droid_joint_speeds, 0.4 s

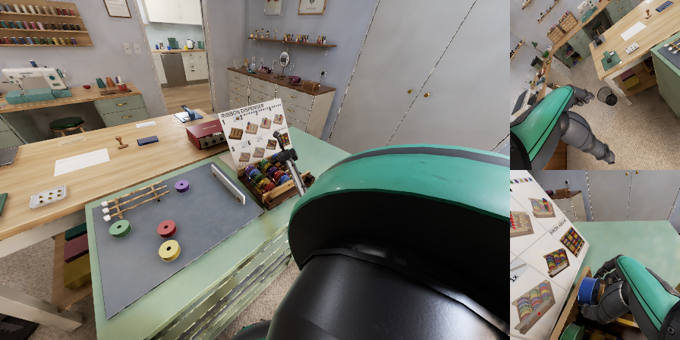R joints 10 25 35 80 -9 -51 88, 477 -691 60, 66 -15 -73, -21 -98 1, 33, tips 16 14 124, 15 79 126, 6 45 62, -10 43 56, -22 42 51. L joints -14 86 62 107 90 -98 14, 396 451 455, 0 0 -100, -100 0 0, 96, tips 15 12 123, 21 -106 124, 4 -106 125, -13 -107 122, -28 -104 102. Torso joints 342. Base. Head -48 37. Camera 102 -64 562, 50 -59 -63, -74 -67 4

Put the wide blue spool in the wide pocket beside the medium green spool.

[0.00, 0.00, 0.00, 0.00, 0.00, 0.00, 0.00, 0.62, -0.003, -0.037, 0.005, -0.002, 0.037, 0.003, 0.000, 0.000, 0.000, 0.000, 0.000, 0.000, 0.000, 0.000, 0.000, 0.00, 0.00, 0.00, 0.00, 0.00, 0.00, 0.00, 0.00, 0.000, 0.000, 0.000, 0.000, 0.000, 0.000, 0.000, 0.000, 0.000, 0.000, 0.000, 0.000, 0.000, 0.000, 0.000, 0.000, 0.000, 0.000, 0.000, 0.00, 0.00]
